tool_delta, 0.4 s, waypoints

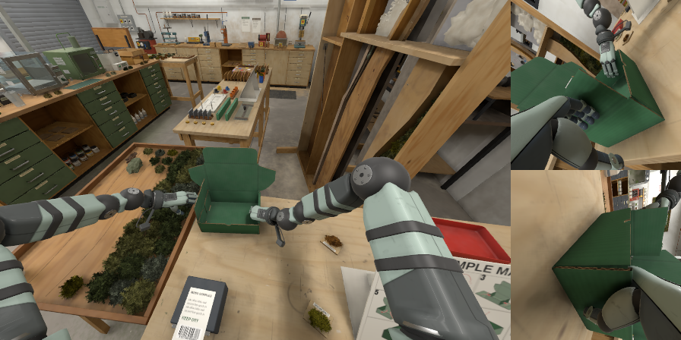R 16 637 398, 5 84 54, -98 -7 21, 4, tips 8 31 103, 17 46 103, 4 49 104, -10 52 102. L -257 570 389, 24 95 21, -89 30 -35, 59, tips 13 -3 104, 17 -74 105, 3 -75 105, -10 -76 102. Base. Head 0 43. Camera 664, 0 68 73, 100 0 0

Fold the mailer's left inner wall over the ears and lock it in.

R506497509501499499496t507523489i500491496m500494497r500496499 L491463510492482539500t500499500i501498500m500501500r500501500 B500500500
